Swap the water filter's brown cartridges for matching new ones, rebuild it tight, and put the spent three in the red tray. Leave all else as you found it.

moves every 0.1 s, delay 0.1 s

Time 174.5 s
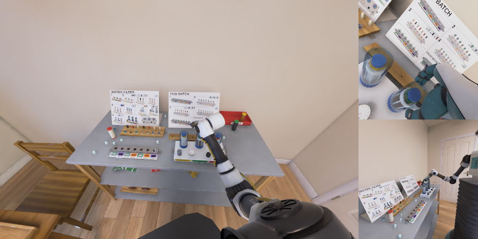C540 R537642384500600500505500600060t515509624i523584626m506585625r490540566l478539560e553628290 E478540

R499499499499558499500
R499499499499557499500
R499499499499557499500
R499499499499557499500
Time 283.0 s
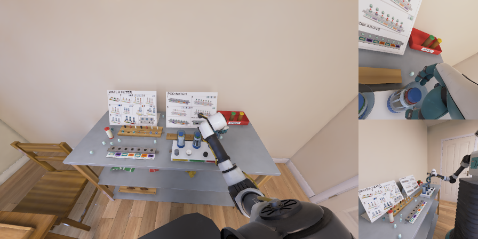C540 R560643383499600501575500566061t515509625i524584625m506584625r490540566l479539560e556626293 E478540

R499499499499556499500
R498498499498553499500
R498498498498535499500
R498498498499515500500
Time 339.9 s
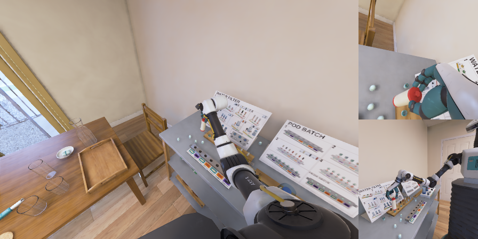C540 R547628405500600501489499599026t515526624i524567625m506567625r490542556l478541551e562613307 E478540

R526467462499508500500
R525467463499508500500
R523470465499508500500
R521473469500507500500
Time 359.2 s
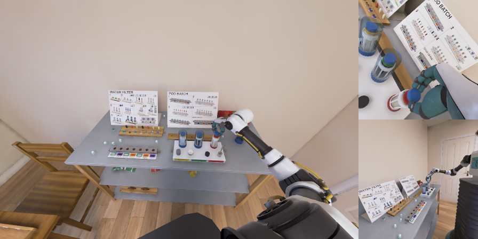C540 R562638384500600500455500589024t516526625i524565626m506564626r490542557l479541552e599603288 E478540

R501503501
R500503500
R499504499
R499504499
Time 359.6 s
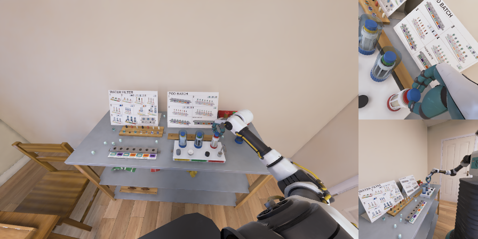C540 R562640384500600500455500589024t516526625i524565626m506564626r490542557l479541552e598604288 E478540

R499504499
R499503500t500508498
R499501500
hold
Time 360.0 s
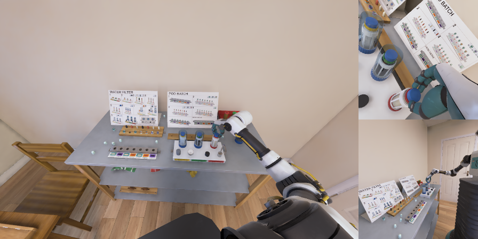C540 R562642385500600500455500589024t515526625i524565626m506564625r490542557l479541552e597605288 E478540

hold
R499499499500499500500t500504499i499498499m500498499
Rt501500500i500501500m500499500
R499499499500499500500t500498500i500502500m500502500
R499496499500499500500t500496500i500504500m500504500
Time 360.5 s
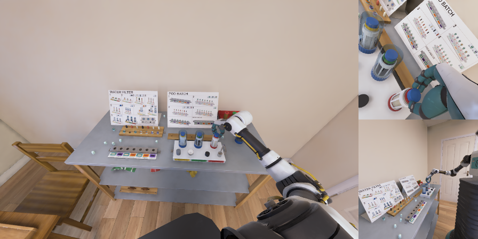C540 R562642385500600500454500589026t516525625i524565626m506564626r490542557l479541552e597605288 E478540

R499484500500500500500t500490500i500511500m500512500r500500502l500500502
R501470501500501500500t500480500i500522500m500523500l500499504
R510465503500503500500i500520500m500521500r500497504
R521471505500504500500m500513499r500497504l500500503
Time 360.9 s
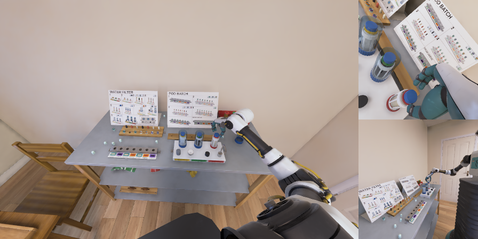C540 R563635385500600500455500589057t515510625i524582626m506582626r490542559l478540555e601599289 E478540

R535486510500505500500r500498504l500500502
R544500514500506500500t500499500l500500502
R549508516500507500500r500500502
R549509516500507500500
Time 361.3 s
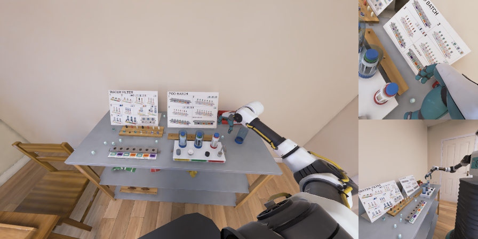C540 R577631390500600500462500592072t515503625i524590626m506590625r490539564l478540558e606590290 E478540

R550509515500508499500r500501501l501500501
R550509515500508499500r500501501
R551509515500508499500r500501501l500499501
R550509515501507500500l500499501
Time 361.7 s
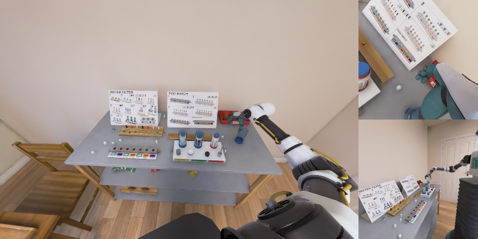C540 R597635396500600499471501596072t515503625i524590626m506590625r490540565l479540559e603591294 E478540

R544509514501506500500
R536507511500505499500
R520503506
R506500501
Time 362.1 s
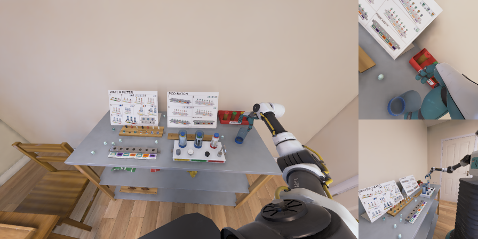C540 R614639401499600499479500598072t515503625i524590626m506590625r490540566l479539560e596591302 E478540

hold
hold
hold
hold
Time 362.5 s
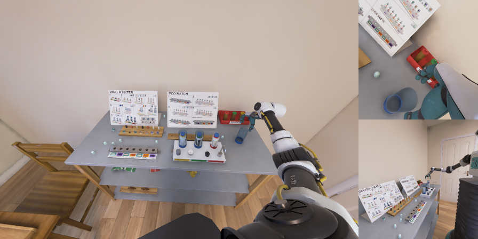C540 R615640402500600499479501598072t515503625i524590626m506590625r490540566l479539560e596591303 E478540

R499509498
R499520498
R499524498
R500520498
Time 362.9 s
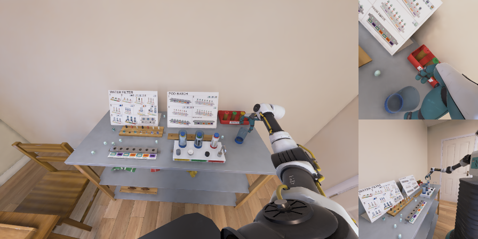C540 R615645402500600499479501598072t515503625i524590626m506590625r490540566l479539560e593593304 E478540

R499516498
R499511498
R498505498
hold
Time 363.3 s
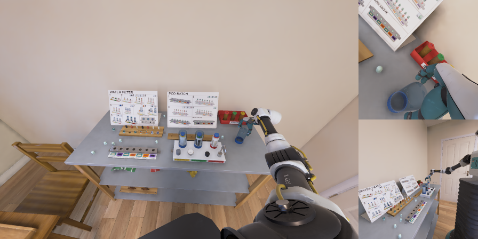C540 R615652402500600499479501598072t515503625i524590626m506590625r490540566l479539560e591595305 E478540

hold
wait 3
R499497497
hold
R499497497
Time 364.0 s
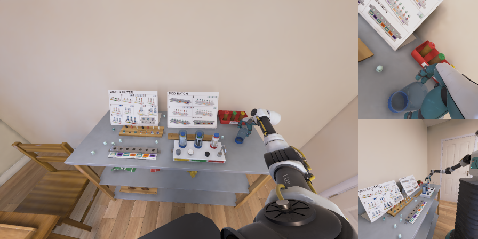C540 R615652402500600499479501598072t515503625i524590626m506590625r490540566l479539560e591595305 E478540

hold
hold
Rt500504500i500496500m500495501
hold
Ri500496500m500495500
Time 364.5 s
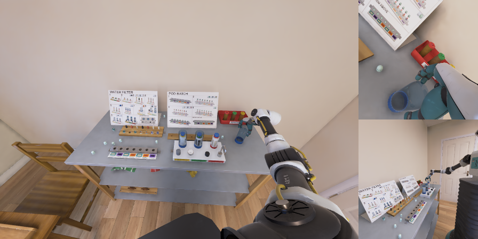C540 R615652402500600499479501598066t515506625i524587626m506587626r490540566l479539560e591595305 E478540

R499498498501501500500t500503500i500496500m500495500
Rt500503500i500496500m500495500
R499497498500500500500t500503500i500495500m500495500
Rt500503500i500495500m500495500
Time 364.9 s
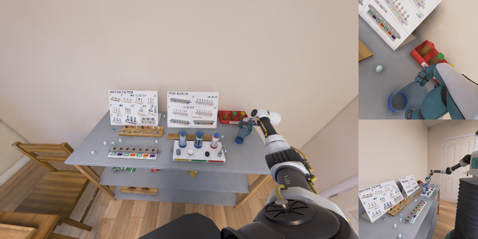C540 R615652402500600500480500598057t515509625i524582626m506581626r490540566l479539560e591595304 E478540

R498497498500500500500t500504500i500495500m500494500
Ri500495500m500494500
R499498497t500499500i500495500m500500499
Rt500507499i499497499m500496498l500500499
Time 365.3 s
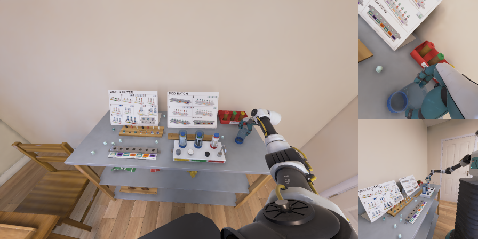C540 R615652402500600500480500598053t515509625i524577626m506577626r490540566l479539560e591595304 E478540

Rt501523497i499491498m500490497r500500498l500500498
Rt502536492i498486497m500485496r500500497l501500497
Rt503537491i498483497m500483495
Rt503537490i498481496m499481494r500500497l501501497
R498491498t503536491r500500497
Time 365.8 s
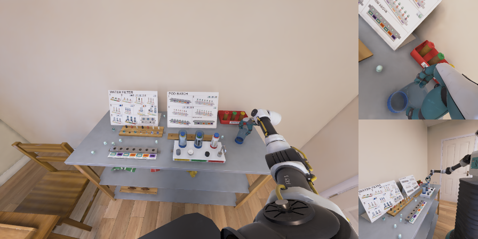C540 R615652401500600500480500598049t515513624i524577625m506577625r490540563l479539557e591595304 E478540

R498479498500499500500i498480496l500500498
R495463497500497500500r500500497l500500498
R489452494500494500500
R479448491500489500500i498481496m500482495r500501497l500501498
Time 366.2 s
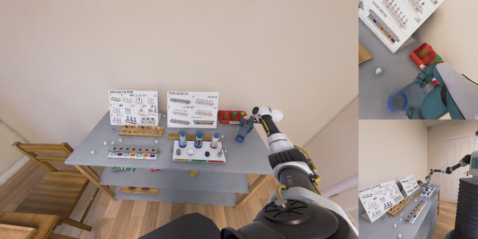C540 R614643401500600500477500597049t515513624i524577625m505576625r490540559l479540554e597592301 E478540

R471452488500485500500
R466460487500481500500
R463469487500480501500t502537490r499501499l500501499
R463474487500479501500
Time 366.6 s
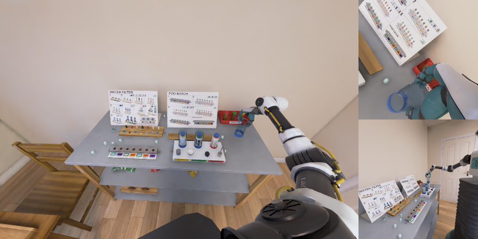C540 R603626398501600500457500590049t515513624i524577625m506576625r491541557l479541552e604585297 E478540

R463477487500479501500
R463477488500479500500m500481494r500501499l500501499
R463477488500479500500
R464477488500480501500
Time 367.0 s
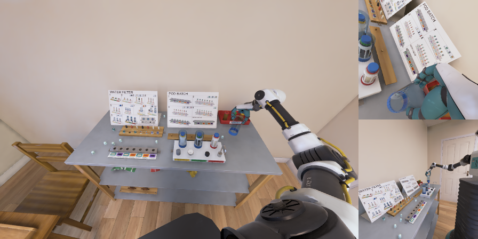C540 R589617393501600500433500575049t515513624i524577625m506576625r490542556l478542551e604583298 E478540

R464477487500480501500
R463477487500480501500
R463477487500479500500
R464481488500480500500
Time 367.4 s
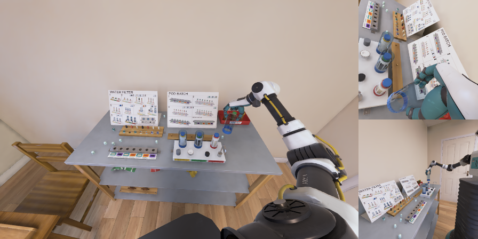C540 R575609388500600501416500554049t515513624i524577625m506576625r490542556l478542551e600584302 E478540

R465487488500480500500
R471499490499484500500
R481512493499490500500
R491516496500496501500
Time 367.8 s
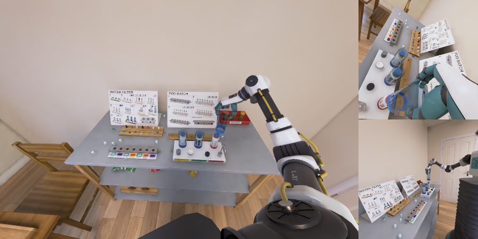C540 R563606384500600500405500531049t515513624i524577625m506576625r490542556l478542551e593589307 E478540

R498510498500499501500
hold
hold
hold
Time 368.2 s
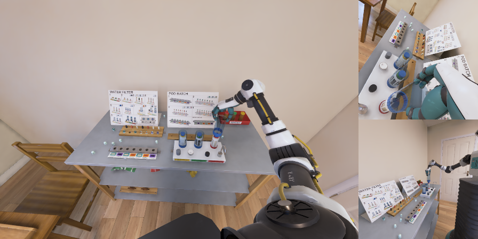C540 R562611384499600500404499529049t515513624i524577625m506576625r490542556l478542551e593590306 E478540

hold
hold
hold
R500499499
hold
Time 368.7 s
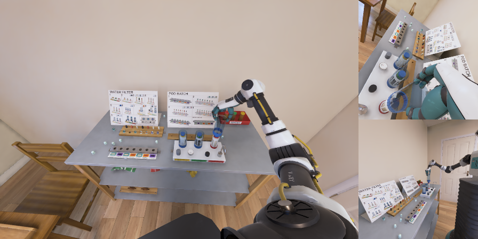C540 R562611384499600500404499529049t515513624i524577625m506576625r490542556l478542551e593590306 E478540

hold
hold
R499507499
R499517499500500499500
R499525499
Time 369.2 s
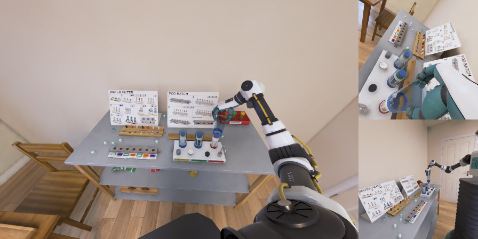C540 R562614384500600500404500529049t515513624i524577625m506576625r490542556l478542551e593591305 E478540

R499526499
R499526499
R499526498
R499526499
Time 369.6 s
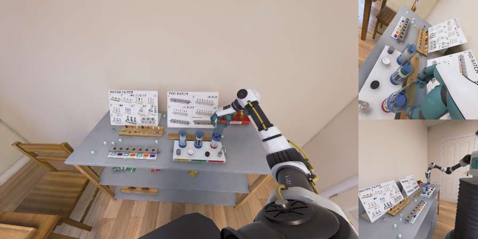C540 R562625384500600500404500529049t515513624i524577625m506576625r490542556l478542551e592596303 E478540

R499525498
R499523499
R499521498
R499517499
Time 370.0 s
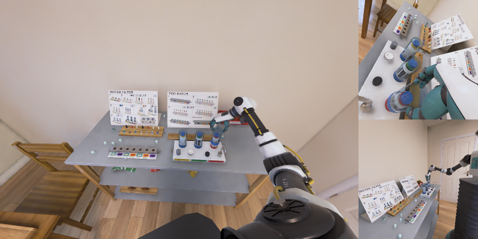C540 R562635384500600500404500529049t515513624i524577625m506576625r490542556l478542551e590600302 E478540

R499512498
R500506499
hold
R499498499
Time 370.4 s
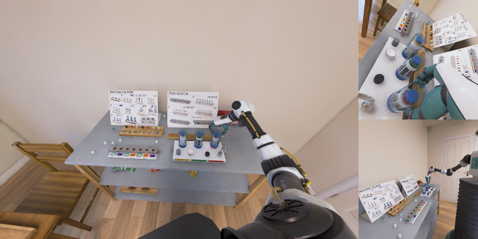C540 R562639384500600500404500529049t515513624i524577625m506576625r490542556l478542551e589601301 E478540

hold
hold
R499498499501501500500
R499499499501504500500
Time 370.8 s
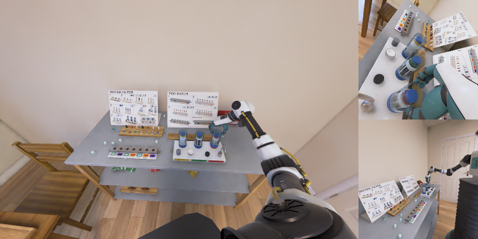C540 R562639384500600500404500530049t515513624i524577625m506576625r490542556l478542551e589601301 E478540

R500501499500509500500
R500501499500514500500
R500501499500518500500
R500500499500522500500
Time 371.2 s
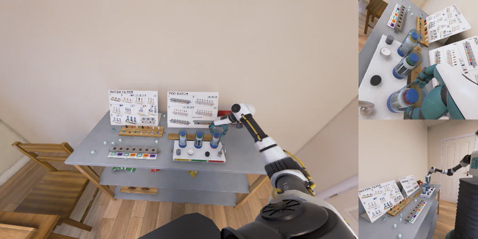C540 R562640385500600500411500545049t515513624i524577625m506576625r490542556l478542551e593601297 E478540

R500501498500527500500
R500501498500532500500
R499502498500537500500
R500502499500541499500
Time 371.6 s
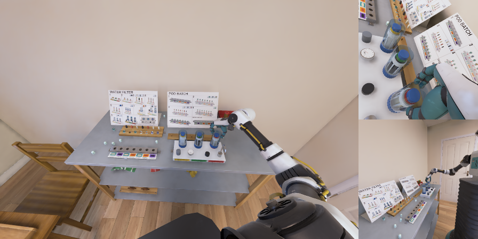C540 R562641384500600500437500578049t515513624i524577625m506576625r490542556l478542551e598602290 E478540

R500502499500543499500
R500502499500543500500
R500502499500544500500
R500502499500544500500
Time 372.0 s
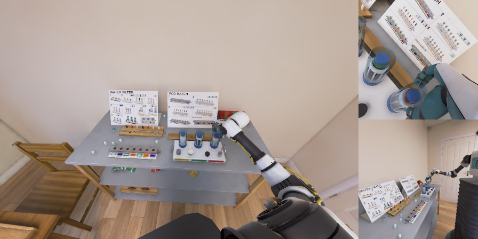C540 R562642385500600501490499599049t515513624i524577625m506576625r490542556l478542551e591612286 E478540

R500502499499545499500t504536491r500501500
R500502498499544499500
R500503498499544500500
R499503498499544500500
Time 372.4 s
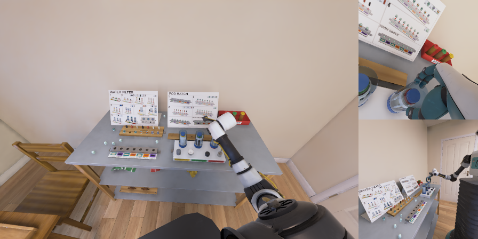C540 R563642385500600501548499588049t516513624i524577625m506576625r490543556l478542551e571623290 E478540

R499502498499544500500
R498502498498544499500
R498502498498544499500
R498503498499544500500
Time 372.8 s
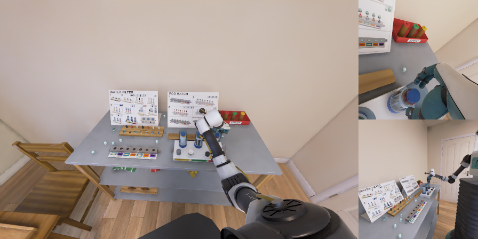C540 R563642384500600501589500545049t516513624i524577625m506576625r490543556l478542551e553623299 E478540

R498502498499544500500
R498502498499535500500
R498502498498519500500
R498502498499506500500
